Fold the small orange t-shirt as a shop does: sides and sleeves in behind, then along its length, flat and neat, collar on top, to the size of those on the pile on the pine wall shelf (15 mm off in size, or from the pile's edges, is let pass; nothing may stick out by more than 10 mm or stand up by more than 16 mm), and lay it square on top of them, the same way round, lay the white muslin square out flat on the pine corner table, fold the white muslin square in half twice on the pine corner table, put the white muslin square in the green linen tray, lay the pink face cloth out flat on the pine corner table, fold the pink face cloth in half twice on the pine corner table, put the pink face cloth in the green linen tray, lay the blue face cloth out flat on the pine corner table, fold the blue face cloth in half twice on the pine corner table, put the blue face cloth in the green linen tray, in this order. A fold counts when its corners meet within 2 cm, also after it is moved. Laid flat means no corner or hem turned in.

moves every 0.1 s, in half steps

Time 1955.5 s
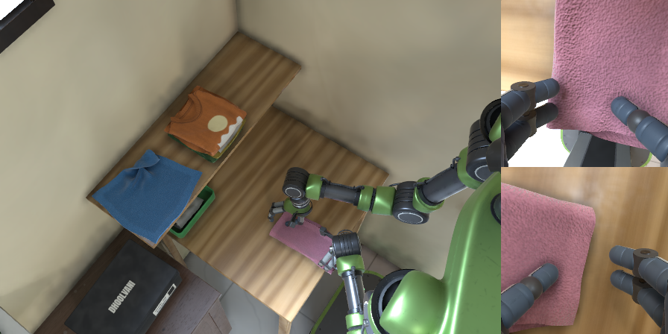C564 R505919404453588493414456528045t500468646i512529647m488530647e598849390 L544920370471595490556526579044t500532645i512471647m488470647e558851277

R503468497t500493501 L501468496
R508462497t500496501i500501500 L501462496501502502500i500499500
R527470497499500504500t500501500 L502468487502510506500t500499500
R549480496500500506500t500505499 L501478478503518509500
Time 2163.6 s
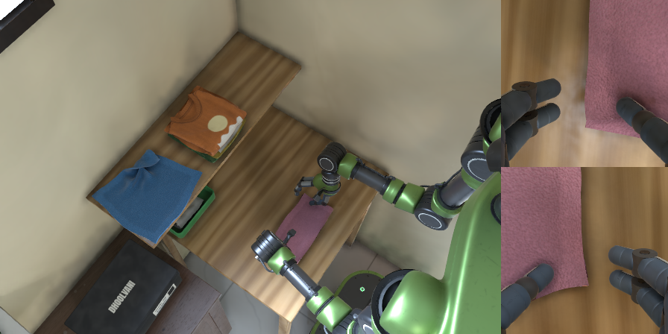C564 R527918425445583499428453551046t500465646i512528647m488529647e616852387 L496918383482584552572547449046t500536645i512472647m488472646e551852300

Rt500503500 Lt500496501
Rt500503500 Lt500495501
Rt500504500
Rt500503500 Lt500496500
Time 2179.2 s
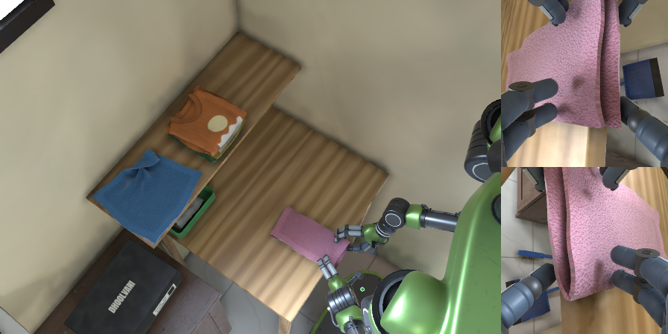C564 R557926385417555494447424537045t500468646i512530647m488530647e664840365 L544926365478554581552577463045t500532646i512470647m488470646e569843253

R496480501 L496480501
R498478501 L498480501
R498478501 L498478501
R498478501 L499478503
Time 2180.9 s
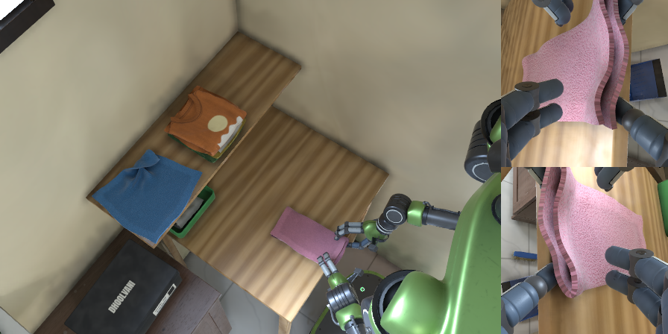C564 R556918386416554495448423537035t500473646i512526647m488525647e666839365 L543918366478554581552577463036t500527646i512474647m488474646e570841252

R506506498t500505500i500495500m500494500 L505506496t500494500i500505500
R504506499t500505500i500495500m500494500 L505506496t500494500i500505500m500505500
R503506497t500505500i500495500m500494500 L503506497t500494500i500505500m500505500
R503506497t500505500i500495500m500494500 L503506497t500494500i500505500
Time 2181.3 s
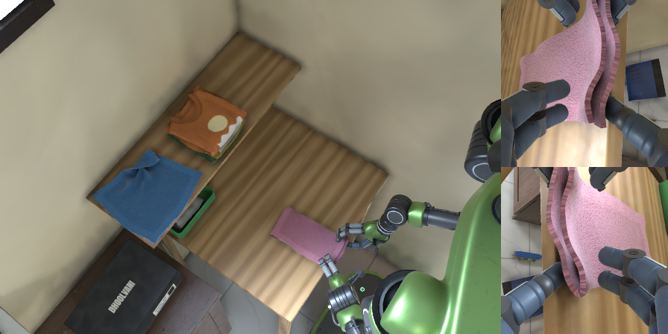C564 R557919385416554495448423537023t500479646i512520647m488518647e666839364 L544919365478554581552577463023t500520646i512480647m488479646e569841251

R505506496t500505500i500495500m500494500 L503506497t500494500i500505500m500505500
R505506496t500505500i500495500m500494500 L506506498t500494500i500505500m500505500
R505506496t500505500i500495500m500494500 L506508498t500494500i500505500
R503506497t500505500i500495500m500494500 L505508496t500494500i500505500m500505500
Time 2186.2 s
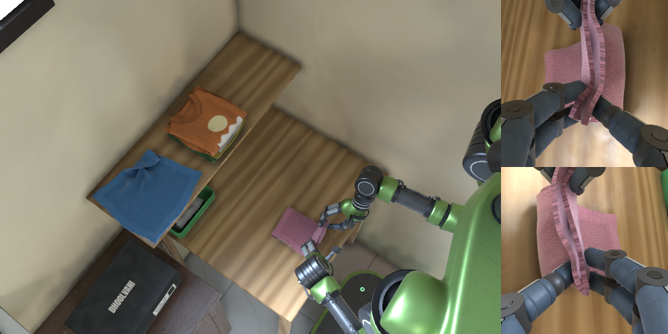C564 R540904396427567487435439546002t500488647i512507647m488506648e645848371 L528904376488567573565561454000t500510647i512493648m488493648e571849272

R462486526492500490500 L463486523492500490500
R462498524492500490500 L465498522494500489500
R462510524492498490500 L465510522494500489500
R463518523493500492500 L467518522495500491500
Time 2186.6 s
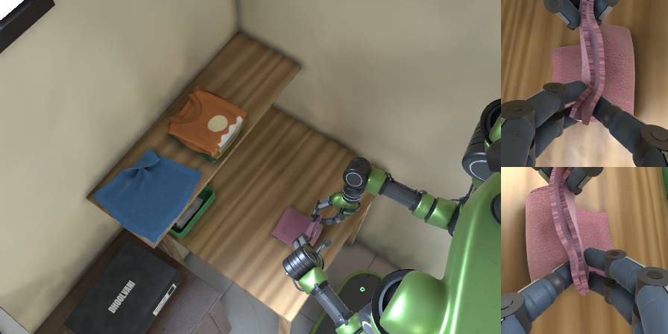C564 R534903400431571484432445548002t500487647i512507647m488506648e636851375 L522903379492571570568555452000t500510647i512493648m488493648e567851280

R465524522495500491500 L467522522493500492500
R467524522495500491500 L468524519493500492500
R468524519495500491500 L470524519493500492500
R472522518496500493500 L474522515494500494500
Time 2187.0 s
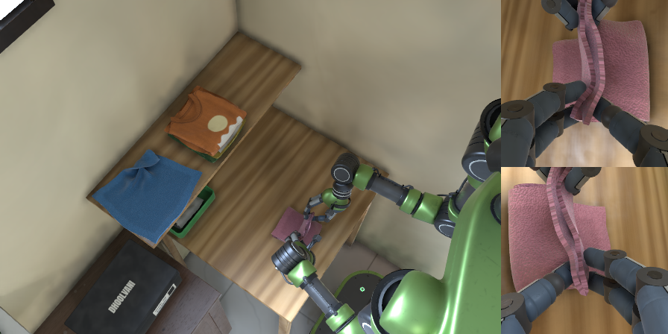C564 R528907403434573481430449550002t500487647i512507647m488506648e627852380 L517907383496573568570550450000t500510647i512493648m488493648e562852287

R474522515496500493500 L475520515496500495500
R477520514 L477520514496500495500
R479518513 L481518513
R481516513499500498500 L483516512
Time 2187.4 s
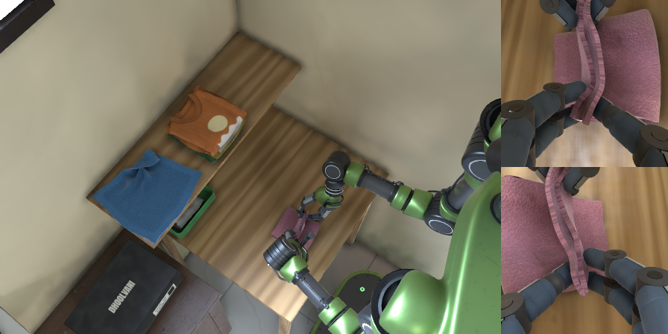C564 R524910406437575480428453551002t500487647i512507647m488506648e622852383 L513910385498575566572547449000t500510647i512494647m488493648e558852292

R483514512 L484514510
R484512510 L484512510
R486512509 L486512509
R485510507 L487512506
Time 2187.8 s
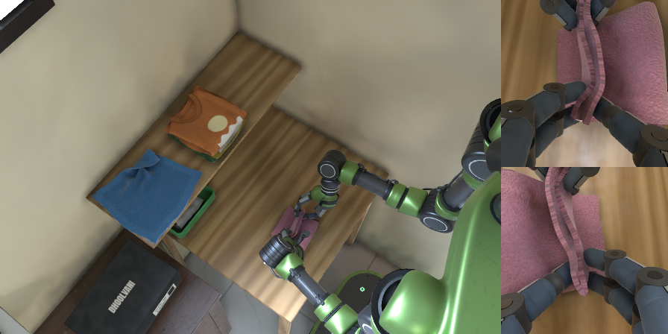C564 R522913408437575480428453551002t500487647i512507647m488506648e618852385 L511913387498575566572547449000t500510647i512494647m488493647e556852295

R487510506 L489510506
R489508506 L489508506
hold
R497502503
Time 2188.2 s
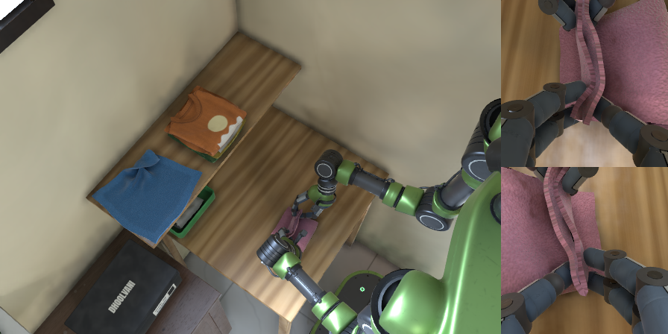C564 R520914409437575480428453551002t500487647i512507647m488506648e616852386 L509914388498575566572547449000t500510647i512494647m488493647e554852296

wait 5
R501498497
hold
R503498497
hold
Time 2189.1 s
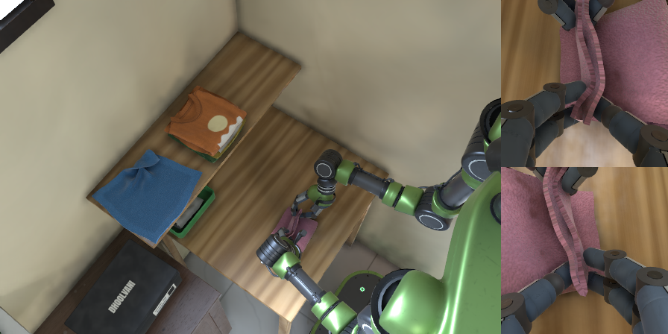C564 R519914409437575480428453551002t500487647i512507647m488506648e616852386 L509915388498575566572547449000t500510647i512494647m488493647e554852296

hold
hold
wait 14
R498498501 L498498501
R495498504 L495496504
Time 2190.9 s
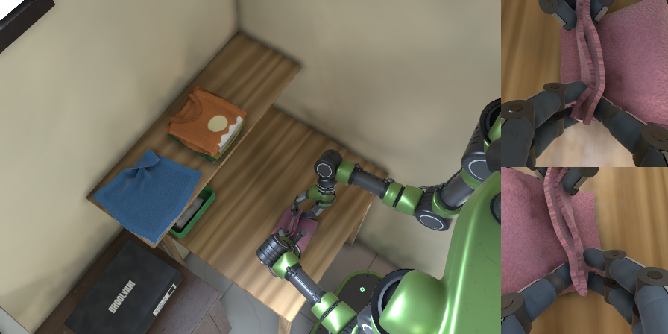C564 R519914409437575480428453551002t500487647i512507647m488506648e616852386 L509914388498575566572547449000t500510647i512494647m488493647e554852296

R491500505 L491498505
R490502508 L491500505
R491506505 L493504504
R493508504 L495508504
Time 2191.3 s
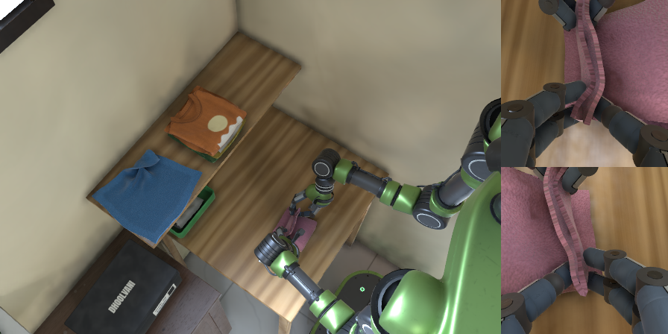C564 R518915410437575480428453551002t500487647i512507647m488506648e614852387 L507915389498575566572547449000t500510647i512494647m488493647e553852298

R497510503 L497510503
R498512501 L498512501
R500512500 L500512500
R502512499 L502512499
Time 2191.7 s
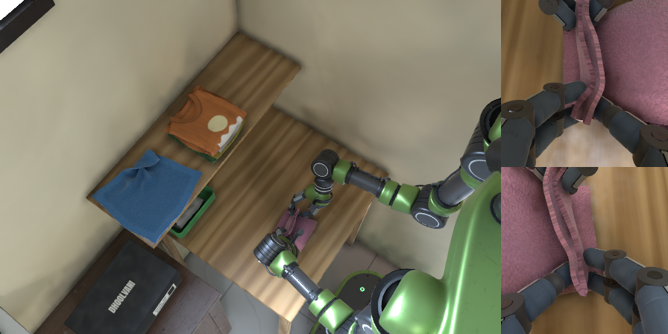C564 R517917410437575480428453551002t500487647i512507647m488506648e613852388 L507917389498575566572547449000t500510647i512494647m488493647e552852298

R502508499 L502510499
hold
hold
L501500497
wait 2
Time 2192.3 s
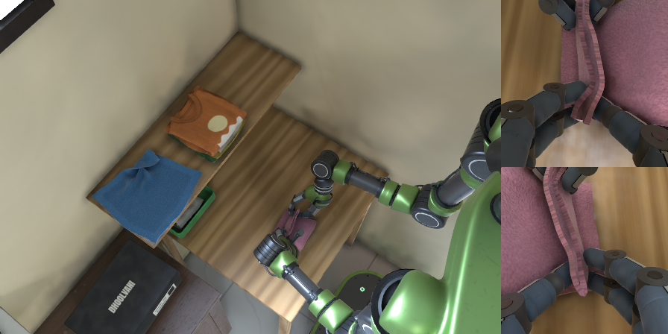C564 R517918410437575480428453551002t500487647i512507647m488506648e613852388 L507918389498575566572547449000t500510647i512493647m488493647e552852299

R498498501t500507497i500496498m500495498 L498498501t500487493i500509495m500509495
R496498501t500497498i500507499m500507499 L497496503t500501497i500496498m500496498
R495496504t500485499i500519499m500520499 L494496506t500516498i500481499m500481499
R493496504t500481499i500522499m500523499 L494496506t500522499i500477500m500477500
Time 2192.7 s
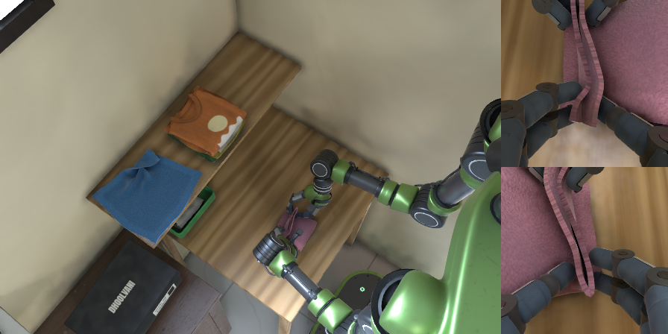C564 R517917411437575480428453551018t500481645i512516647m488515647e613852388 L506918390498575566572547449014t500516645i512485646m488485646e552852299

R493494504t500482500i500519500m500520500 L492494507t500522500i500478500m500478500
R493494504t500488500 L491494505t500514500i500488500m500488500
R493494504t500492500i500504500m500505500 L491494505t500509500m500496500
R493494504 L493494504t500506500i500499500
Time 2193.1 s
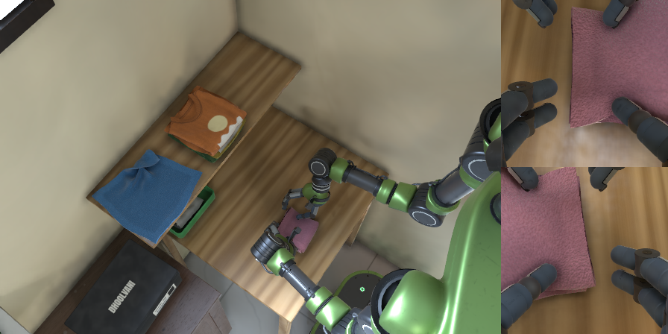C564 R515917412437575480428453551046t500467645i512530647m488530647e611852389 L505917391498575566572547449046t500533645i512469647m488469646e551852300

R493494504t500496500 L494494506
R493496504 L492494507t500503501
R493496504t500499500 L492494507t500501501
R493496504t500501500 L492496507
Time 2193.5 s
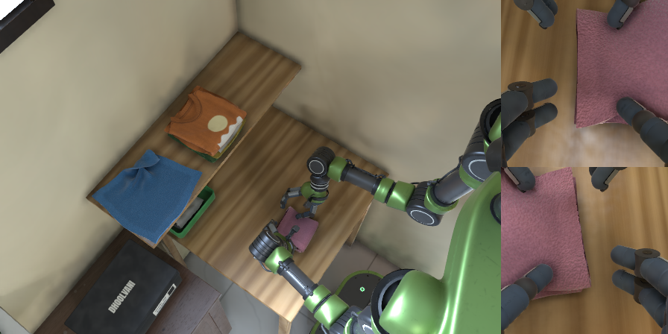C564 R514916413437575480428453551049t500464645i512530647m488531647e610852390 L503916392498575566572547449049t500536645i512469647m488470647e549852302

Rt500502500 L495496504t500498501
R498496501 Lt500498500
Rt500503500 Lt500497500
Lt500497500
Rt500503500
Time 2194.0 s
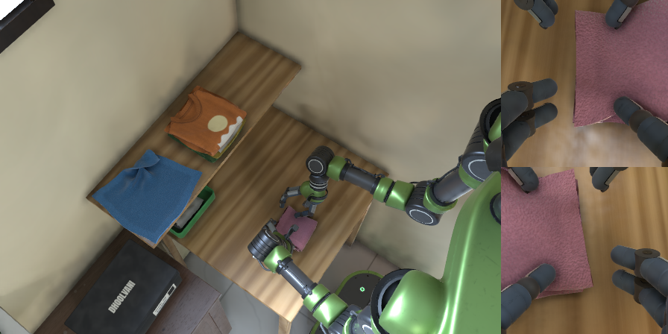C564 R514916413437575480428453551046t500467645i512530647m488531647e610851390 L503916393498575566572547449046t500533646i512469647m488470647e549852302

Lt500498500
Rt500501500
Lt500499500
hold
R500490500 L500490500
R501482497 L502482499
R501474497 L502474499
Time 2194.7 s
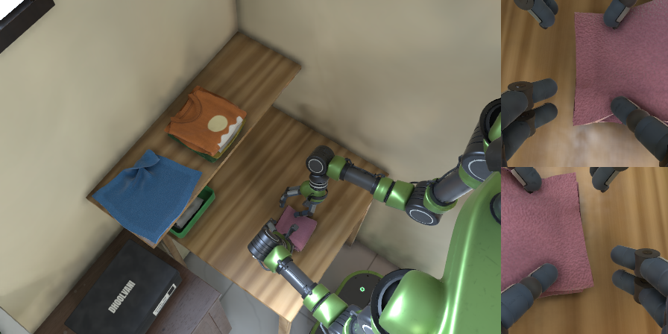C564 R513915413437575480428453551045t500468645i512530647m488531647e610851390 L503915393498575566572547449045t500531646i512469647m488470647e549852302

R503472497 L503472497
R508476493 L508476497
R511482490 L512482498
R514490487 L515490499
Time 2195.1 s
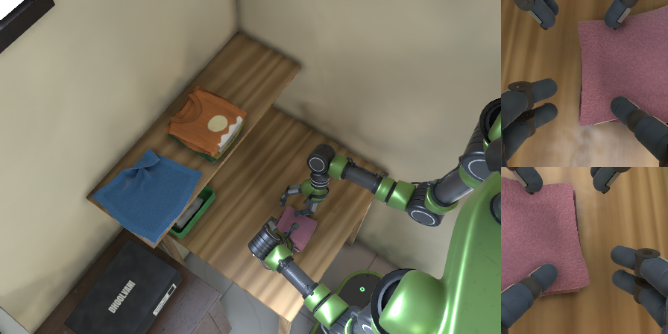C564 R514911412437575480428453551045t500468645i512530647m488531647e611852389 L503911392498575566572547449044t500531646i512469647m488470647e550852301

R513494487 L515494499t500501500
R509498490
R506498494 L506498500
hold
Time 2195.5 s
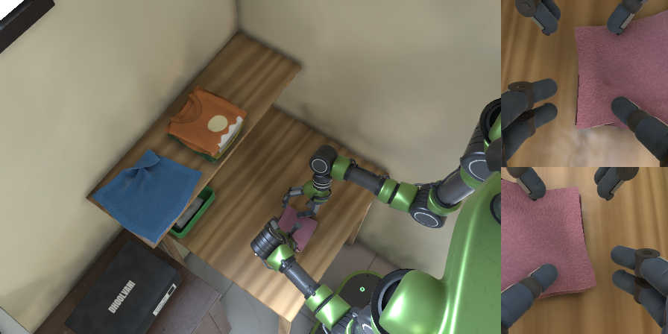C564 R516910411437575480428453551045t500468645i512530647m488531647e613852388 L505910393498575566572547449045t500532646i512469647m488470647e551852301

hold
hold
R502514499 L501514497
R502528499 L501528497
R502536499 L501536497
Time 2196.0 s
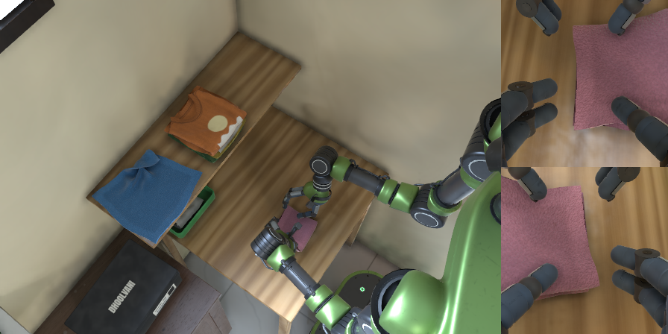C564 R516912411437575480428453551045t500468645i512530647m488531647e613852388 L505912392498575566572547449045t500532646i512469647m488470647e550852301

R500536500 L502536499
R502528499 L502528499
R501518497 L502520499
R506510494 L507510496
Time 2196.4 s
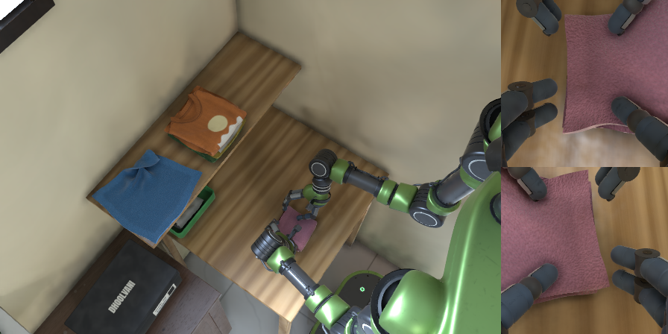C564 R516917411437575480428453551045t500469645i512530647m488531647e612852389 L505917393498575566572547449045t500532646i512469647m488470647e550852301

R513504489 L513504489
R524502483 L522502484
R532502476t500498501 L530502477t500502500
R541500471t500497501 L541502471
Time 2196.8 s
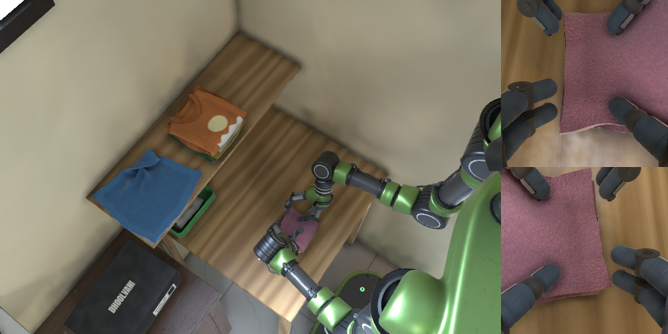C564 R518917409437575480428453551043t500471645i512530647m488531647e615852387 L507917391498575566572547449043t500529645i512469647m488470647e552852299

R549500464t500496501 L549500464t500503500
R560500459 L558500459t500504500
R566500452t500495501 L563500455t500505501
R570500451 L566502452t500505501
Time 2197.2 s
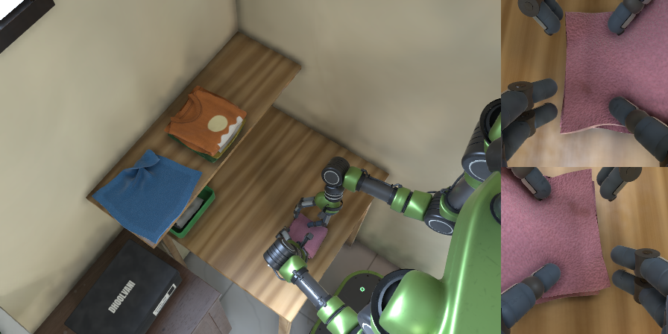C564 R526917403437575480428453551043t500471645i512530647m488531647e623852382 L515917385498575566572547449043t500530645i512469647m488470647e558852292

R571500448t500494501 L568502452t500505501
R568502452 L566502452t500505501
R563502455 L561500456
R554502460 L553500463t500506501
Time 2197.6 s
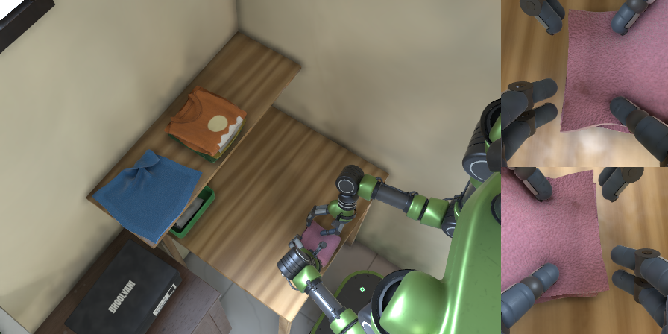C564 R537917396437575480428453551044t500469646i512530647m488531647e634851377 L525918378498575566572547449044t500530645i512469647m488470647e565851283

R548502467t500495501 L544502468
R537500473t500494501 L536502475
R529500480 L529502480
R520502485t500494500 L518502485
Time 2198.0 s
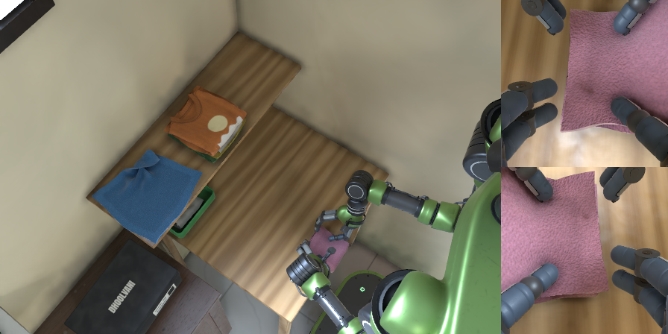C564 R543917392437575480428453551045t500469646i512530647m488531647e640850373 L531917374498575566572547449045t500531645i512469647m488470647e568850278

R512500492 L511500490
R507490496 L507490496
R505478496 L503478497
R503468497 L502468499
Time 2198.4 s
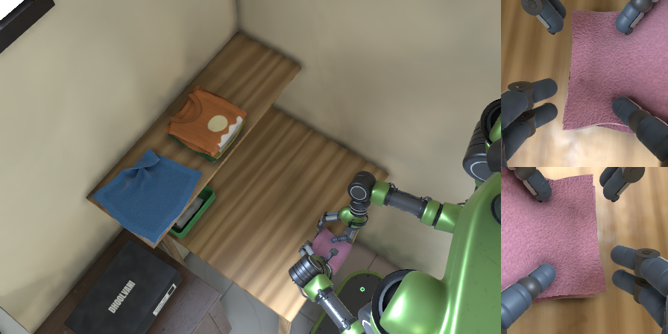C564 R544916391437575480428453551048t500466645i512530647m488531647e642849373 L532916373498575566572547449047t500533646i512469647m488470647e569850276

R501462497t500498501 L502462499
R500470500t500501500 L502470499t500501500
R500482500t500504500 Lt500497500
L502492499t500496499
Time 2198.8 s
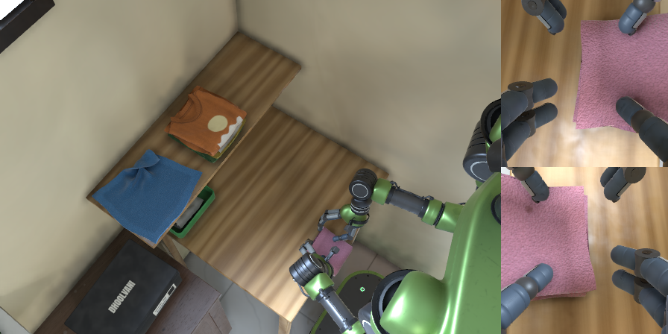C564 R544911391437575480428453551049t500465646i512530647m488531647e643849372 L532912373498575566572547449049t500535646i512469647m488470647e569850275

Rt500503500
L500498500
Lt500499500
hold
R503498497t500497500i500504500m500504500 L503498497t500505500i500496500m500495500
R514494491504500505500t500493500i500508500m500507500 L511494490504500505500t500507500i500493500m500492500
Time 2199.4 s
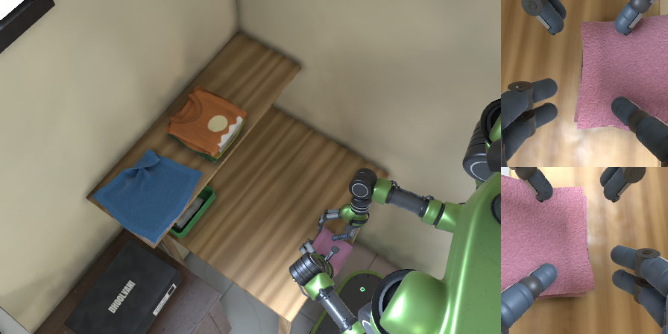C564 R544911391437575480428453551046t500467646i512531647m488531647e643849372 L532911373498575566572547449046t500532645i512469647m488469647e569850275

R526488483508500510500 L523490480508500510500t500507500
R537484477509500514500 L533486472511500513500
R542482473510500516500 L538484468511500515500
R542484473510500516500 L540484468511500515500
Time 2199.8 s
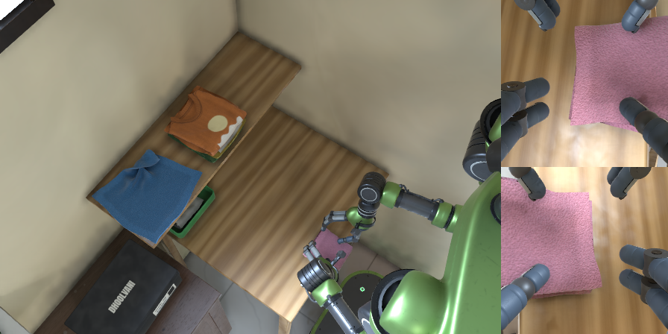C564 R548909388433572483431447549059t500461646i512538647m488537647e651846369 L536910370494572569569553451059t500539645i512463646m488462647e573847268

R542488473511500515500 L538488468511500515500
R540496474511500513500 L537494471511500513500
R540502474509500514500 L537500471509500514500
R540508474508500512500 L537506473508500512500
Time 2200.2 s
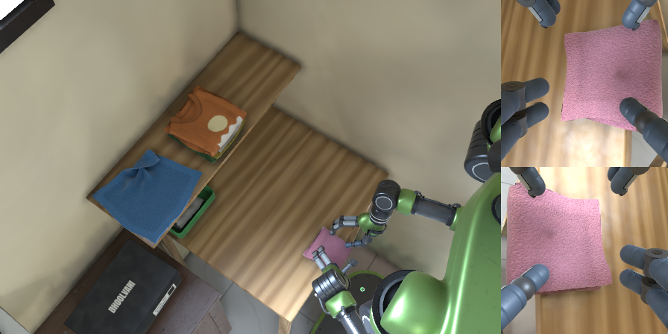C564 R555908384427567487435439546060t500461646i512538647m488537647e661842366 L542908365488567573565561454059t500539645i512462646m488462647e575843257

R537512473508500512500 L537512473508500512500
R536518475508500510500 L535518473508500510500
R534522476508500510500 L534522476508500510500
R528530482508500512500 L527530480508500510500
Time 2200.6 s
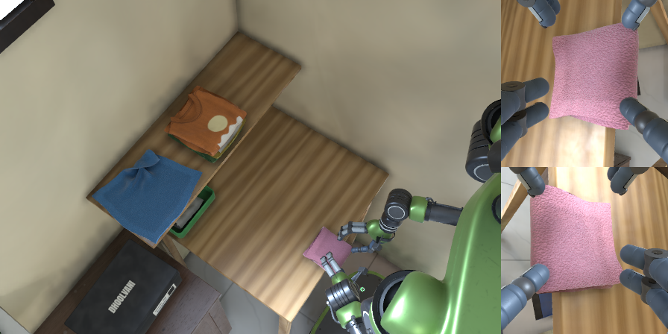C564 R560910380423563489439433543060t500461646i512538647m488537647e670837367 L547910361484563576561567457059t500539645i512462646m488462647e572839249

R522536484508500512500 L522536484508500512500
R516542490508500512500 L515540489508500512500
R511542494508500512500 L510544492508500512500
R506540498508500510500 L505540496508500510500
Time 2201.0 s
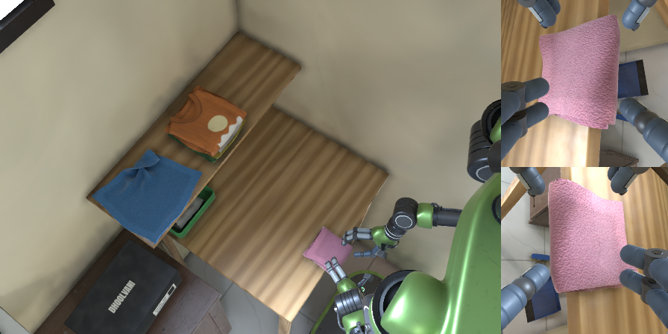C564 R563916378419559492444428540060t500461646i512538647m488537647e674835370 L550916359480559578556572460059t500539645i512462646m488462647e566838244

R502536499505500509500 L500536500507500508500
R498532501504500507500 L498532501506500506500
R495528504504500505500 L496528501504500505500
R495520504 L497520503
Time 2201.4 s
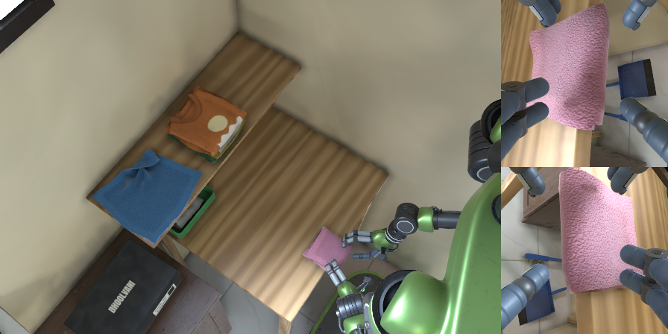C564 R563921378417555494447424538060t500461646i512538647m488537647e673836372 L550922359478555580553576463059t500539645i512462646m488462647e564839245

hold
hold
hold
hold
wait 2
